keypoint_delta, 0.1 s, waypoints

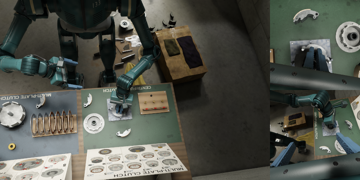R -143 928 431, 72 67 18, 25 -2 -97, 110. L 62 1162 341, -7 90 -43, -99 -1 15, 8. Base. Camera 2036, 12 92 37, 99 -13 0

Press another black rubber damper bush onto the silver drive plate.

R500500500 L499501500510500499494500501 B500500500
